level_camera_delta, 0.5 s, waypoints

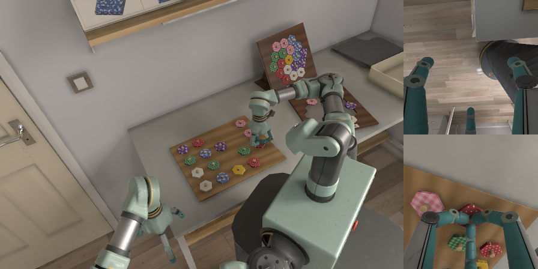R 132 963 892, 0 100 0, 25 0 -97, 8, tips 0 -12 131, 10 5 131, -10 6 132. L -229 822 410, 0 100 0, 62 0 79, 142, tips 0 82 147, 71 -41 147, -71 -41 147. Base. Camera 1781, -10 70 71, 99 14 0

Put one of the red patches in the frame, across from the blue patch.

R540460510500500500492t500505498i494498496m507496495 L500500500 B500500500
